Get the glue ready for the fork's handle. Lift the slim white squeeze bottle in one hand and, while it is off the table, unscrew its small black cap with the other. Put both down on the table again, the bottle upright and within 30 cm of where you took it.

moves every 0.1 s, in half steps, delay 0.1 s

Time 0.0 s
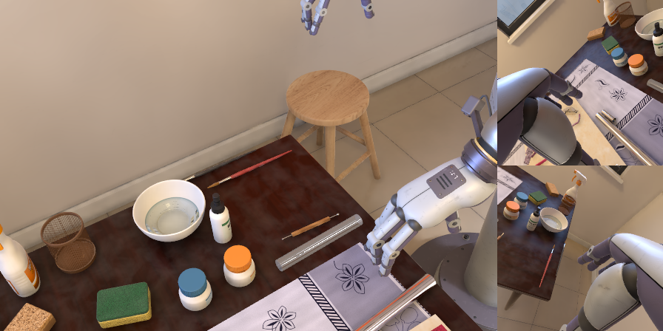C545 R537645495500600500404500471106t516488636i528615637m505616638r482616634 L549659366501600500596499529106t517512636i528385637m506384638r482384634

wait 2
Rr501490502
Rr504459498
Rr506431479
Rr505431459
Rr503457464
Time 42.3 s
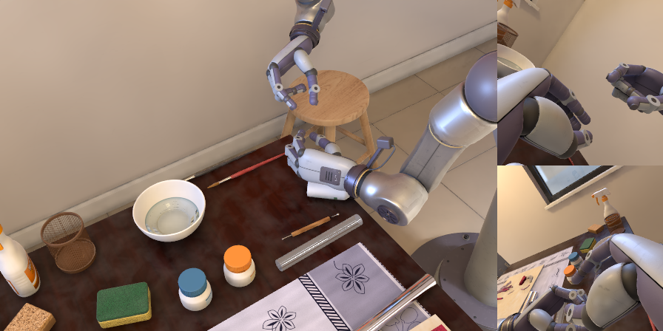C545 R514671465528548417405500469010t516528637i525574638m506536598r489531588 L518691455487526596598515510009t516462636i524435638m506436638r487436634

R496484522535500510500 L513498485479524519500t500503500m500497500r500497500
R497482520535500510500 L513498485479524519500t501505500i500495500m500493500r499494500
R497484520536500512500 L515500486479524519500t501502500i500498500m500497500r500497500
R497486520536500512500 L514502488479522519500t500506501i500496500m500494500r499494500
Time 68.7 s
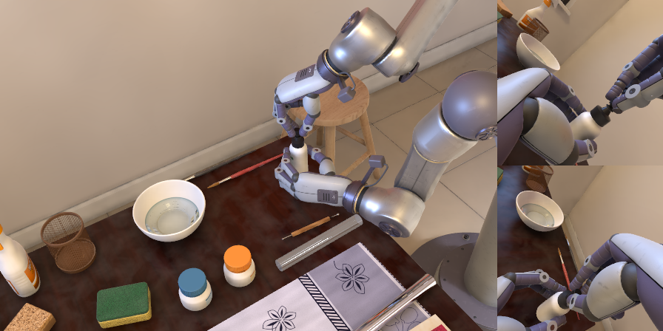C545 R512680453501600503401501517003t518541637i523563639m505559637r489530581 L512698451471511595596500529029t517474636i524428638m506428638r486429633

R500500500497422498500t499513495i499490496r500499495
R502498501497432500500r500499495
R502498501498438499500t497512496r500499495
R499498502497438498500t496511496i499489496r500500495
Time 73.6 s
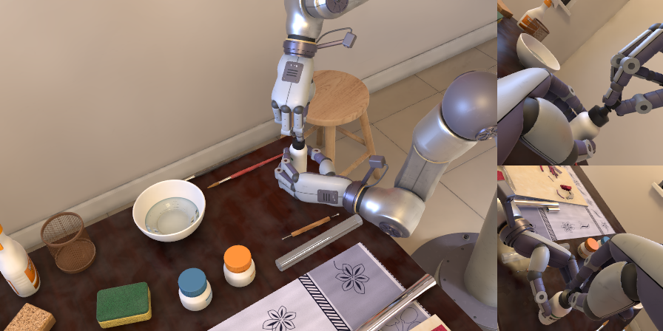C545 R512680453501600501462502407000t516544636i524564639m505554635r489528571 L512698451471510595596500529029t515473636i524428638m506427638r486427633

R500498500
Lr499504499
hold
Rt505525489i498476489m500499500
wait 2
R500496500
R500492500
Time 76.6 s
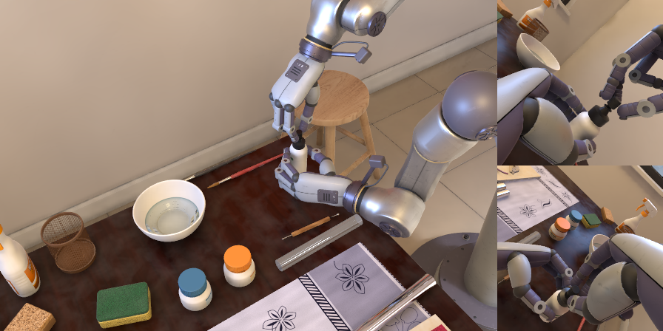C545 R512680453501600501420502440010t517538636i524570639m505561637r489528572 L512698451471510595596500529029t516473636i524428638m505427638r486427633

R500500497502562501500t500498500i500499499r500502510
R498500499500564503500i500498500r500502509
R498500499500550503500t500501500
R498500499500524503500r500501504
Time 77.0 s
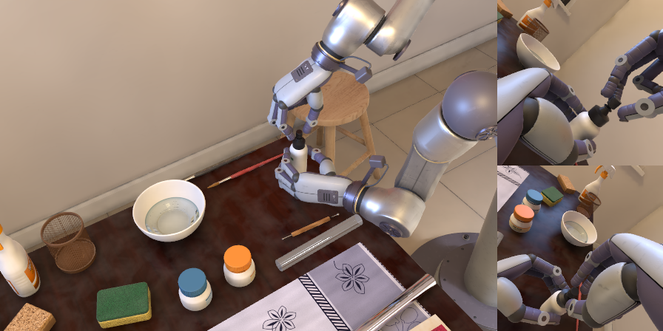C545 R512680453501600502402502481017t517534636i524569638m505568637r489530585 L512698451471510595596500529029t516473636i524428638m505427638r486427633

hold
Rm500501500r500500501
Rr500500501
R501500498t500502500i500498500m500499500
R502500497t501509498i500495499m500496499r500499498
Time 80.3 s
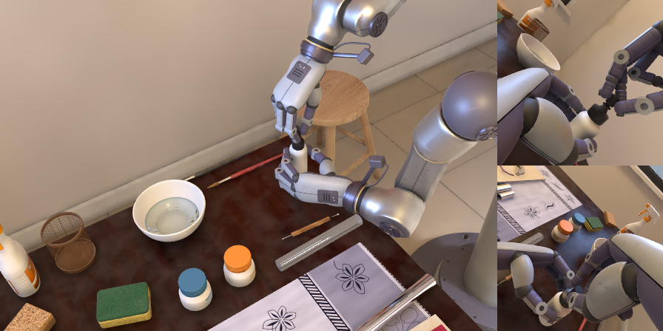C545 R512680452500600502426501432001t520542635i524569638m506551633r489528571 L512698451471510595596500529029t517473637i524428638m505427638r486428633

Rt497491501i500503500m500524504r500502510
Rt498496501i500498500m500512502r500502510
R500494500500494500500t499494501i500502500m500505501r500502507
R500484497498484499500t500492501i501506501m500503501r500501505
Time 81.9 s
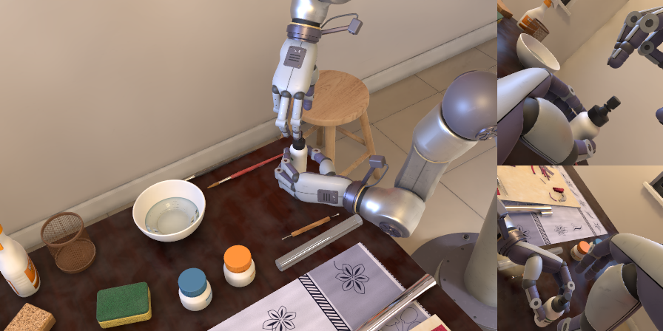C545 R513672452500600502457502409070t516508637i526595638m505595638r489531588 L512698451471510595596500529029t515473636i524428638m506427638r486427633

Rt500483500i501516500m500451473 Lr499503500
Rt500483498i501514498m500455467 Li499519493r499503500
Rt500490498m500473475 Li499519493r499504499
Li499519493r499504499
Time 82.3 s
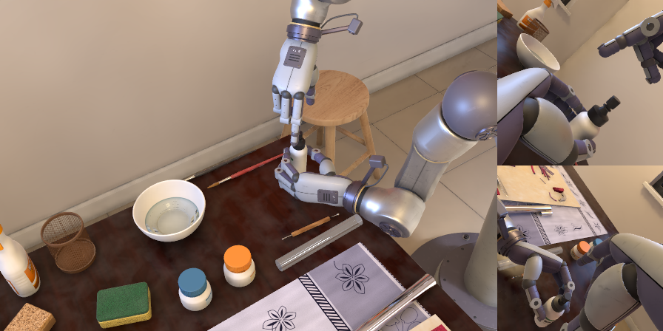C545 R513672452500600502457502410072t516490636i528613638m506543610r489531588 L512698451471510595596500529029t515473636i524428638m505427638r486427634

Rm500496492 Li499519494r499504499
Rm500497494 Li499519494r499504499
R500500500500498500500t500510501i499495501 L499504502i499519494r499504499
R499500502498494499500t500515502i499490501 L498512503496500499500i499519493r499504499
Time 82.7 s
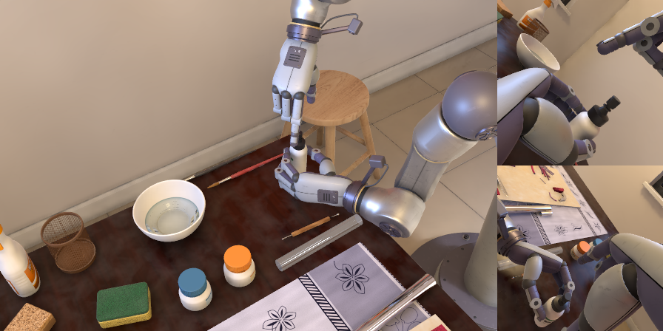C545 R513672452500600502458502409071t516488635i528614637m506537599r489531588 L512698451471510595596500529029t515473636i524428638m506427638r486427633

R498500503498492499500t500516501i499487500 L496520505491500499500t503469489i499519493r499504499
R498500503500492500500t500513500i499489500 L498526506490500497500i499519493r499504499
R496500502500492500500t500511500i499490500 L498528506488500496500i499519493r499504499
R496498502497490500500t500512500i499488500 L498524506490500497500i499518494r499503499
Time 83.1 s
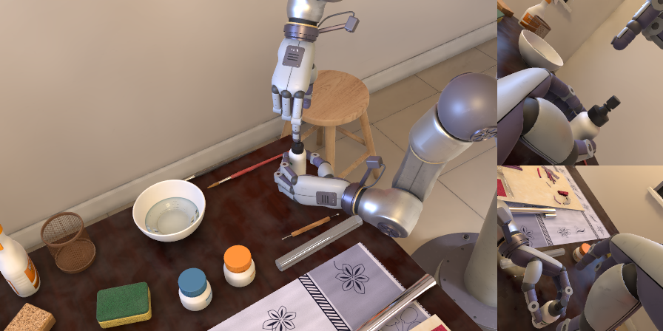C545 R512672453500600501463501407045t516507637i527600638m506537599r489531588 L511703452471517594596500529029t516473636i524429638m505427638r486427633

R498500503497490500500t500513500i499489500 L496520505492500497500i499518494r499503499
R498498503498492499500t500511500i499490500 L498514503i499518494r499503499
R498500503500494500500t500509500i499489500 L500510503i499519494r499503499
R499500502500496500500t500508500i499488500 Li499519494r499503500
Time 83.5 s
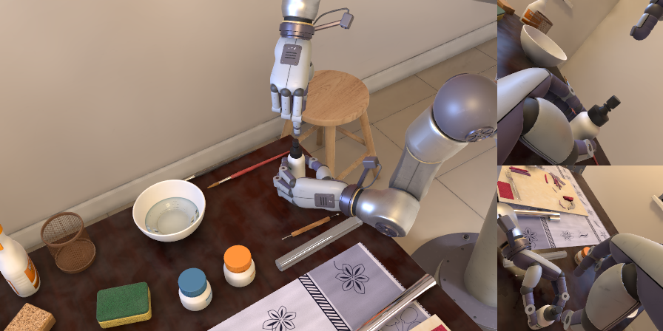C545 R511671453500600500469500405024t516521637i526587639m506537599r489531588 L511707453472522593596500529029t516473636i524428638m506427638r486427633

Rt500508500i499487500 L500504500t501482496i500511497m500506498r499502500
Rt500505499i499492499m500499499r500500499 Lt500498500i500501500m500501500r500501500
R500500500t500499500i500498500m500499500r500500501 Lt499501500i500499500m500499500r500499500
Rt500499500i500498500r500500501 Lt499501500i500498500m500498500r500498500
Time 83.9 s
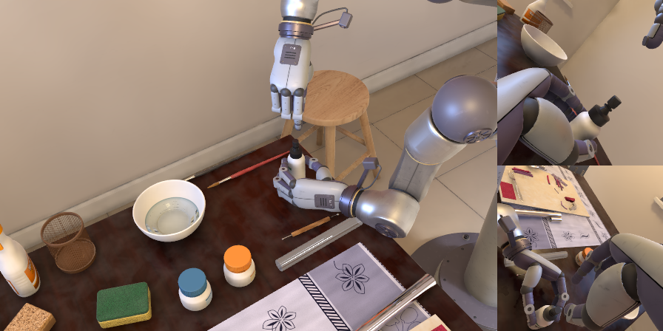C545 R511671454500600500470500405009t516529637i524573638m506536598r489531588 L511708453472521593596500529032t516475637i524428638m505427638r486427633

Rt501512497i499486496m500499498r500499498 Lt499501499i500498499m500498499r500497500
Rt500501500i500498500m500501500r500500499 Lt499501500i500498500m500497500r500497500
Rt501505499i500496499m500501500 Lt500506500i501492500m500492500r499492500
Rt500496502i501507502r500500501 Lt500506500i501491500m500492500r499492500
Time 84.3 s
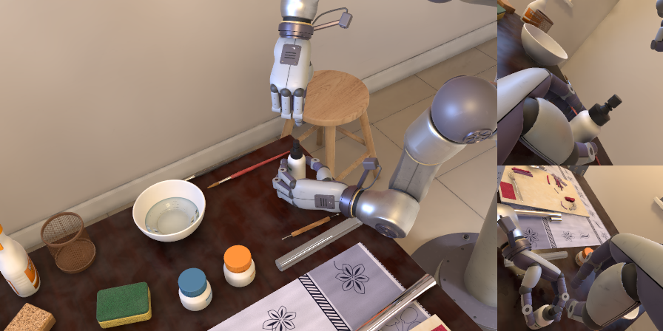C545 R511671454500600500470500405002t517533636i524567637m505536597r489530587 L511708453472522593596500529037t516477637i525425638m505423638r486423634

Rt500498501m500500501r500500501 Lt501503500
hold
hold
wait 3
L501500498506500502500t500499500i500501500m500501500r500501500
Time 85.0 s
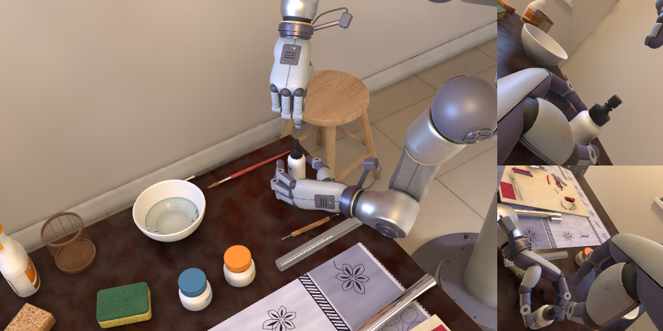C545 R511671454500600500470500405007t517530637i524572638m505536599r489530588 L511708453472522593596500529048t516481637i525416638m505416638r485416634

L504500495512500504500t500497500i500503500m500503500r500502500
L503502492515500503500t500495500m500501500
L503502492515500503500t501485498i499508499m500504499r500502500
Lt500497500i500502500m500501500
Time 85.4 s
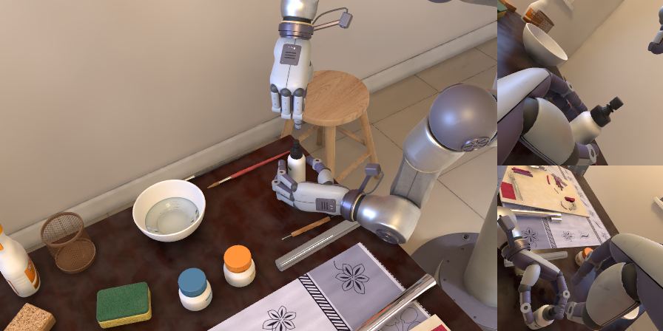C545 R511671454500600500470500405007t517530637i524572638m505536599r489530588 L511708452471514595596500529044t517479637i525419638m506418638r485418634

Lt500502500i500499500
Lt499506501
Lt500502500i500499500m500505500r500505500
Lt500501500m500505500
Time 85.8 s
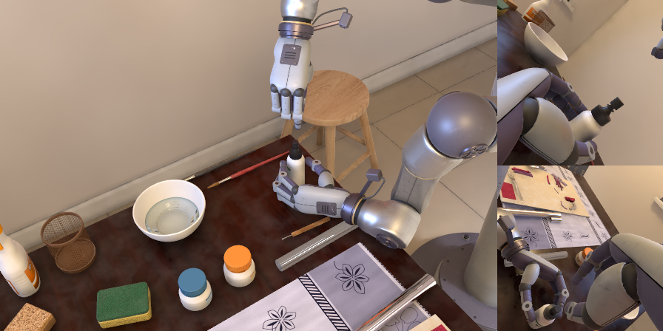C545 R511671454500600500470500405007t517530637i524572638m506536599r489530588 L512708452471511595596500529040t516476637i525420638m505419638r485419634

Lm500505500r500505500
Lm500505500r500504500
Lm500505500r500504500
Lt500495500i500503500m500501500
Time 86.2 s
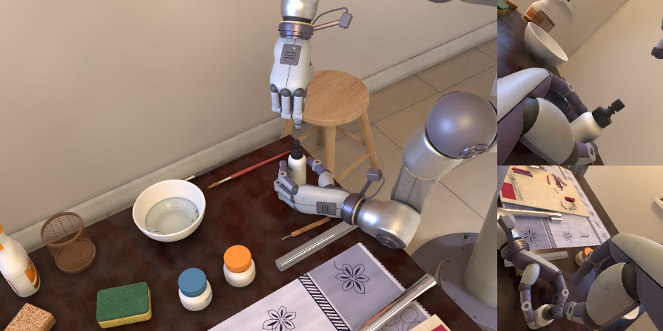C545 R511671454500600500470500405007t517530637i524572638m506536599r489530588 L512708452471511595596500529039t516477637i525420638m505425638r486425634

Lt502481496i499510498m500503498
Lt503469491i499516496m500507496
L500498500t502468490i499516496m500511496r500505498
L500494500t501470490i499517495m500514495r501507498
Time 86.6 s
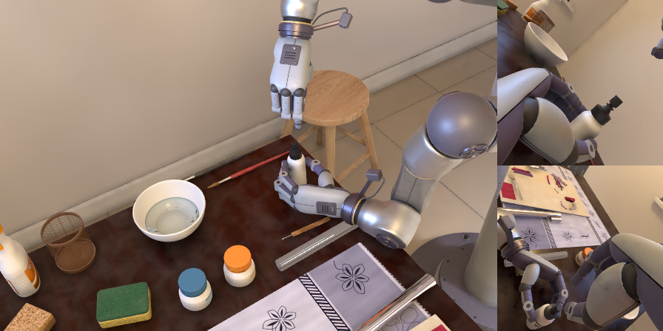C545 R511671454500600500470500405007t517530637i524572638m505536599r489530588 L512708452471511595596500529032t518473636i525424637m506425638r486426634

L500484500
L500476500t501470490r500505499
L500470500m500512496
L500468500
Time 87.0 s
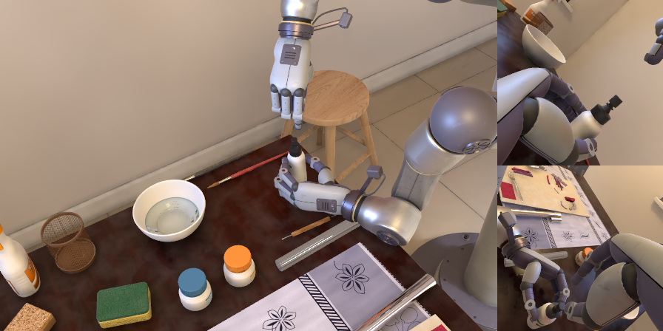C545 R511671454500600500470500405007t517530637i524572638m505536599r489530588 L512704452471511595596500529030t518473636i525425637m505426638r486428633

L500470500
L500476500
L500486500
hold
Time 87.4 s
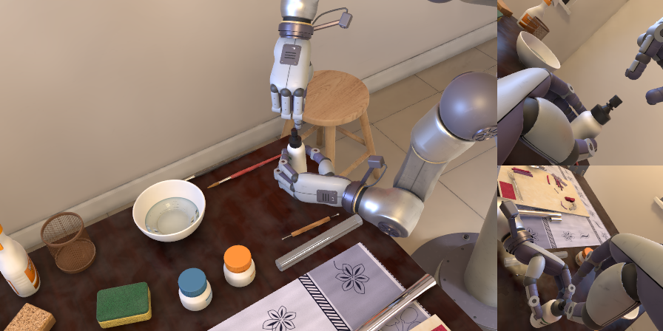C545 R511671454500600500470500405007t517530637i524572638m505536599r489530588 L512698452471511595596500529031t518473636i525425637m506426638r486428633

hold
hold
R496504502500510500500t500501500i500499500 L500500500499500504500
R494508505500520500500t500502500i500498500 L500500500497500508500
R492512507500522500500t500508498i499493498m500500498r500500499 L500498500496500509500t500469490i499515496r500505498
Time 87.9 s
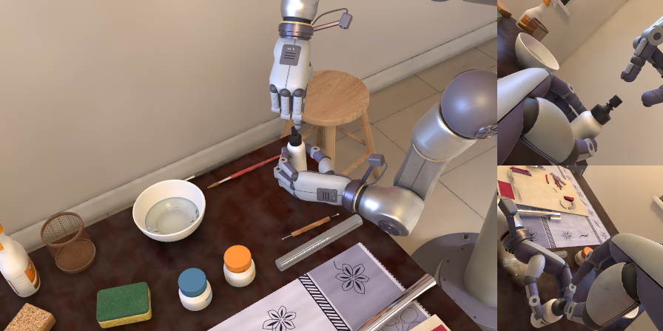C545 R511672454500600500468500405007t517530637i524572638m505536599r489530588 L512698452471511595596501529031t518473636i525425637m506426638r486428633

R492516507500520500500t500502500i500498500m500500499r500501500 L500500500496500509500
R495520504500512500500m500501500r500501500
R499522502m500500501r500500501
R500524500
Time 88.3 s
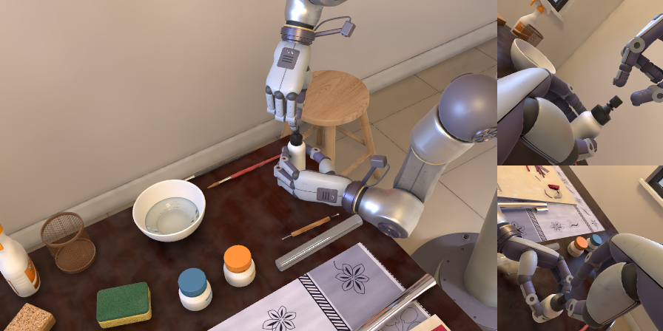C545 R510675455500600500455500411002t517534637i524568638m506536598r489531588 L512698452470512595595507529031t517473636i525425637m505426638r486428633

R500518500
R500514500
R500510500
R500506500 Lt499469489r500504499
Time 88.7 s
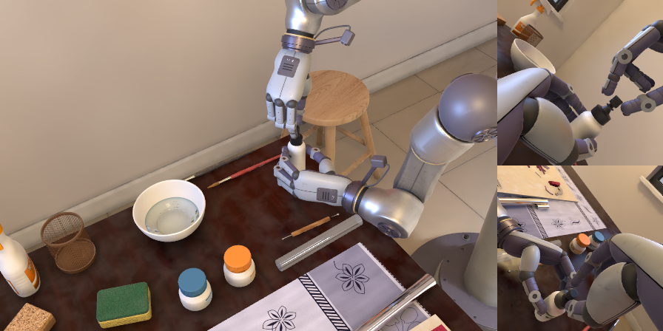C545 R510679455500600500455500411003t517533637i524569638m506536599r489531589 L512698452470511595595507529030t517473636i525425637m505426638r486428633

hold
hold
hold
R503498500t500503499i500498499r500500499
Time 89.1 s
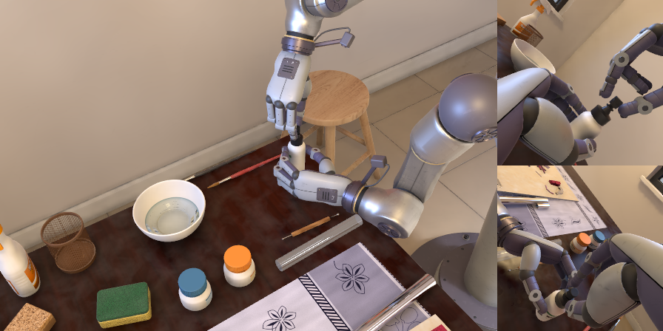C545 R510680455500600500455500411003t517533637i524569638m506536599r489531589 L512698452470511595595507529030t516473636i525425637m506426638r486427633

Rt500507498i499494498m500499497r500499497
Rt500505500i500495500m500500499r500500499
Ri500498501m500500501r500500501
Rt500497501i500499501m500500501
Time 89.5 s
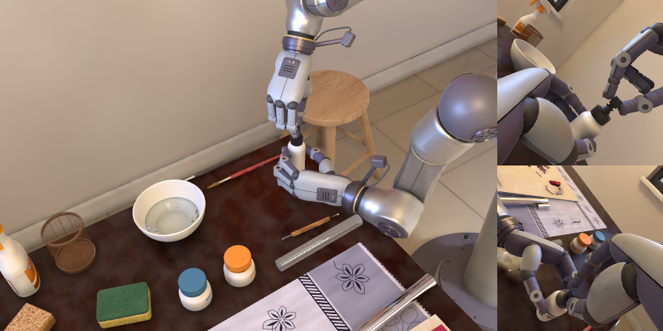C545 R510680455500600500455500411000t517537636i524565637m506536597r489530587 L512698452470511595595507529030t516473636i525425637m506426638r486427633

Rt500497500i500496500
Ri500495500
Ri500495500
Rt500504499i500498499r500500499
